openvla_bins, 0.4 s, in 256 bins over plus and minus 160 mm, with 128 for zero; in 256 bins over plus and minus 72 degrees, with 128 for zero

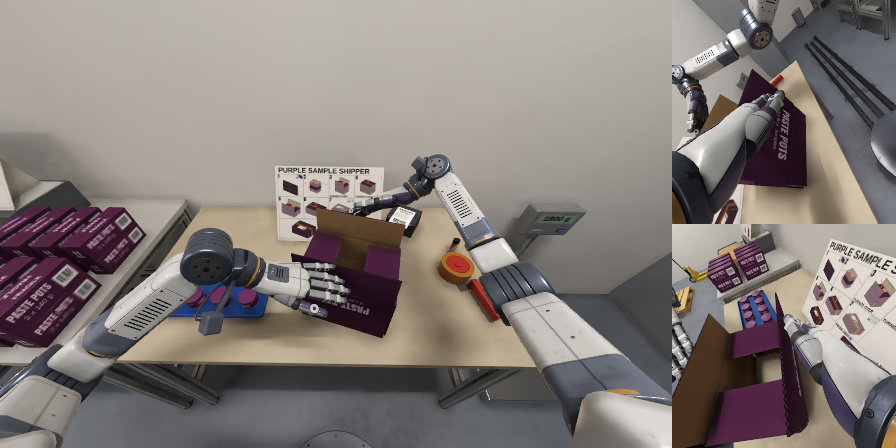R 106 14 625, -36 93 -3, -77 -28 57, 29, tips 55 104 74, 26 141 100, 4 154 102, -17 142 102, -40 123 85. L -79 182 488, 10 70 71, -99 15 0, 30, tips 56 -103 75, 27 -143 97, 4 -154 102, -18 -145 98, -43 -131 72. Base. Head 0 43. Camera 688, 0 -73 -68

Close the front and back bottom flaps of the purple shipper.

146 154 107 149 127 119 78 128 128 128 128 128 128 128 128 128 128 128 128 128 128 128 142 110 134 128 129 129 81 128 128 128 128 128 128 128 128 128 128 128 128 129 134 132 128 128 128 128 128
